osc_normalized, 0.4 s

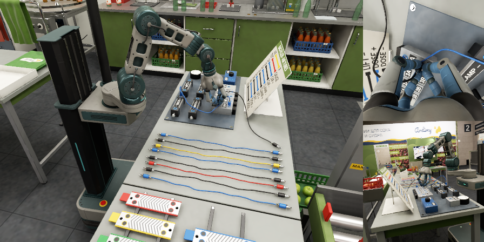R 560 56 921, 26 8 -96, -84 50 -19, 9, tips 0 -20 156, 9 0 153, 0 9 153, -16 0 156. Base. Camera 572 -1043 1584, -14 80 -59, 99 17 -1

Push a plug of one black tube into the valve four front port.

[-0.002, 0.000, -0.037, 0.000, 0.000, 0.000, 1.00, 0.000, 0.000, 0.000, 0.000, 0.000, 0.000, 0.000, 0.000, 0.000, 0.000, 0.000, 0.000, 0.000, 0.000, 0.000]
